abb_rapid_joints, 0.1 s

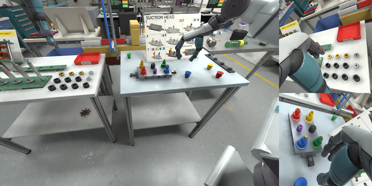R joints 118 109 -72 114 106 -63 -15, 514 -607 113, 0 0 -100, 94 34 0, 44, tips 21 26 153, 33 90 155, 9 90 155. L joints 138 24 -74 99 68 -98 70, 768 -45 265, 0 0 -100, -100 0 0, 119, tips 22 14 152, 30 -130 154, 6 -130 154. Torso joints 287. Base. Camera 239 -50 379, 55 -44 -71, -62 -78 0
T_ROB_R: MoveAbsJ [118.2,109.1,-71.8,114.1,105.9,-63.2,-15.2], vmax, fine, tool0;
T_ROB_R: g_MoveTo 44.2;
T_ROB_R: Set_thumb [21.4,25.6,153.3];
T_ROB_R: Set_index [33.4,90.3,154.7];
T_ROB_R: Set_middle [9.3,90.2,154.6];
T_ROB_L: MoveAbsJ [137.8,24.3,-73.9,98.9,68.2,-98.1,69.8], vmax, fine, tool0;
T_ROB_L: g_MoveTo 119.0;
T_ROB_L: Set_thumb [21.5,13.5,151.9];
T_ROB_L: Set_index [29.9,-129.7,153.6];
T_ROB_L: Set_middle [5.8,-130.2,154.5];
Set_torso [287.4];
Set_base [0.0,0.0,0.0];

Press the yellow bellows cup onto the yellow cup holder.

T_ROB_R: MoveAbsJ [117.4,113.1,-73.3,111.2,106.5,-61.7,-17.2], vmax, fine, tool0;
T_ROB_R: Set_thumb [21.8,25.1,153.5];
T_ROB_R: Set_index [33.4,90.2,154.8];
T_ROB_R: Set_middle [9.4,90.1,154.7];
